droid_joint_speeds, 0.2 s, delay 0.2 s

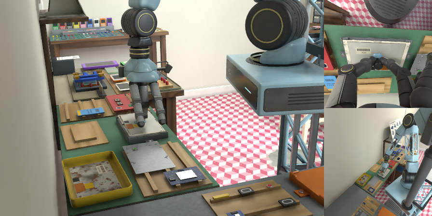R joints 43 27 37 143 -42 18 -73, 453 -47 50, 4 6 -100, -25 97 5, 6, tips 0 -17 174, 30 126 155, 0 13 177, -30 125 157. Torso joints 477. Base. Camera 428 1025 442, -4 -94 -33, -100 5 -4

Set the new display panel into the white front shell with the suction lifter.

[-0.02, 0.08, 0.00, -0.07, 0.02, 0.09, -0.02, 1.00, 0.000, 0.000, 0.000, 0.000, 0.000, 0.000, 0.000, 0.000, 0.000, 0.000, 0.000, 0.000, 0.000, 0.000, 0.000, 0.00]
